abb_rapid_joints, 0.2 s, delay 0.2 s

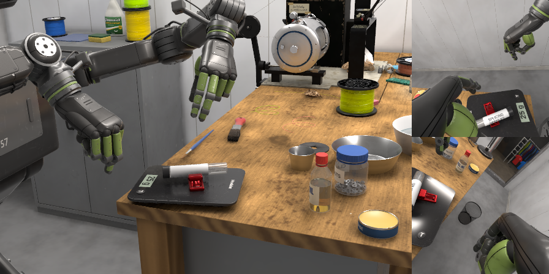R joints 118 46 -92 124 -100 87 -102, 429 -136 117, 0 0 -100, 100 0 0, 0, tips 21 44 80, 17 48 125, 6 44 74, -10 40 66, -22 39 60. L joints 102 35 -76 74 122 -82 -8, 502 92 172, -31 -18 -93, -50 86 0, 96, tips 15 12 123, 24 -106 124, 7 -106 126, -10 -40 66, -21 -39 59. Torso joints 314. Camera 947 -853 483, -39 86 -34, 92 40 -4
T_ROB_R: MoveAbsJ [118.1,45.9,-91.7,123.7,-99.7,86.8,-101.8], vmax, fine, tool0;
T_ROB_R: g_MoveTo 0.0;
T_ROB_R: Set_thumb [21.0,43.8,80.4];
T_ROB_R: Set_index [17.1,48.4,124.7];
T_ROB_R: Set_middle [6.0,43.7,74.2];
T_ROB_R: Set_ring [-10.1,40.2,65.8];
T_ROB_R: Set_little [-22.2,38.7,59.9];
T_ROB_L: MoveAbsJ [102.1,34.9,-75.7,73.6,122.3,-81.6,-8.2], vmax, fine, tool0;
T_ROB_L: g_MoveTo 96.0;
T_ROB_L: Set_thumb [15.4,11.9,122.9];
T_ROB_L: Set_index [23.8,-106.1,124.0];
T_ROB_L: Set_middle [6.6,-106.1,125.5];
T_ROB_L: Set_ring [-9.9,-40.2,66.1];
T_ROB_L: Set_little [-21.5,-39.2,59.5];
Set_torso [313.7];

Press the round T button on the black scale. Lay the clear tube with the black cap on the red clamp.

T_ROB_R: Set_index [17.5,48.3,125.0];
T_ROB_R: Set_middle [5.8,43.1,74.4];
T_ROB_R: Set_ring [-10.2,40.2,65.7];
T_ROB_R: Set_little [-21.8,38.4,60.7];
T_ROB_L: MoveAbsJ [102.3,35.0,-75.3,73.6,122.5,-82.2,-7.8], vmax, fine, tool0;
T_ROB_L: Set_thumb [15.5,12.7,123.2];
T_ROB_L: Set_index [23.7,-106.3,123.9];
T_ROB_L: Set_middle [6.6,-105.9,125.4];
T_ROB_L: Set_ring [-10.0,-40.7,65.7];
T_ROB_L: Set_little [-20.6,-39.2,59.3];
